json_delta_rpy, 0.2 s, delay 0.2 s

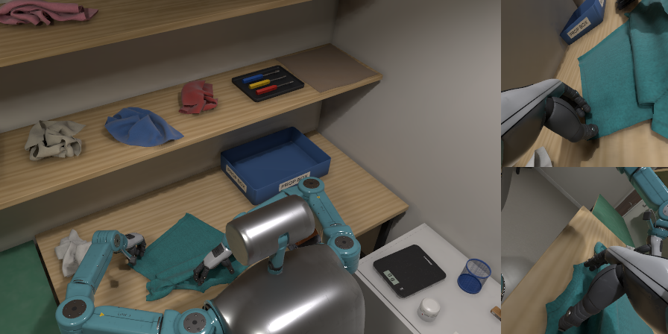R 369 38 36, 0 0 -100, 17 99 0, 96, tips 15 -12 123, 22 104 125, 4 107 126. L 574 234 38, -1 0 -100, -62 78 1, 27, tips 15 -26 124, 21 -68 125, 4 -68 125. Base. Camera -444 472 1311, 63 -43 -65, -53 -84 4

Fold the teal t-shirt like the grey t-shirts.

{"right": {"position": {"x": -1.0, "y": 0.0, "z": -4.0}}, "left": {"position": {"x": 0.0, "y": 0.0, "z": -4.0}}}
